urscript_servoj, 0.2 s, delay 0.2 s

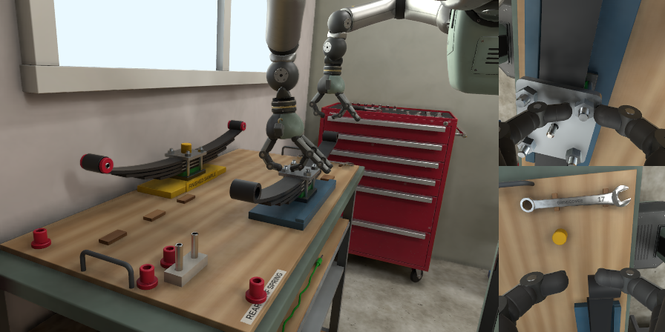R joints 117 54 -126 119 -72 7 -29, 456 -299 188, -1 -1 -100, -100 0 1, 23, tips 0 -21 128, 23 98 133, 0 20 131, -23 102 129. L joints 93 29 -111 105 -71 4 -8, 454 126 99, -12 -1 -99, 99 10 -12, 19, tips 0 20 129, 23 -102 129, 0 -17 131, -23 -102 129. Torso joints 806. Base. Camera 183 967 343, 39 -88 -26, -91 -42 5
servoj([2.0397, 0.9465, -2.1904, 2.0708, -1.2504, 0.1244, -0.5111]) # right
rq_move(208) # right
set_thumb([0.000, -0.021, 0.128]) # right
set_index([0.023, 0.098, 0.133]) # right
set_middle([0.000, 0.020, 0.131]) # right
set_ring([-0.023, 0.102, 0.129]) # right
servoj([1.6251, 0.4990, -1.9459, 1.8345, -1.2414, 0.0689, -0.1472]) # left
rq_move(217) # left
set_thumb([0.000, 0.020, 0.129]) # left
set_index([0.023, -0.102, 0.129]) # left
set_middle([0.000, -0.017, 0.131]) # left
set_ring([-0.023, -0.102, 0.129]) # left
set_torso([0.806])
set_base([0.000, 0.000, 0.0000])

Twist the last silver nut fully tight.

servoj([2.0406, 0.9474, -2.1902, 2.0723, -1.2509, 0.1243, -0.5104]) # right
set_thumb([0.000, -0.022, 0.129]) # right
set_index([0.023, 0.102, 0.129]) # right
set_ring([-0.023, 0.102, 0.130]) # right
servoj([1.6242, 0.4988, -1.9471, 1.8367, -1.2415, 0.0697, -0.1509]) # left
rq_move(255) # left
set_thumb([0.000, 0.021, 0.129]) # left
set_index([0.023, -0.102, 0.130]) # left
set_middle([0.000, -0.009, 0.131]) # left
set_base([0.000, 0.000, 0.0001])
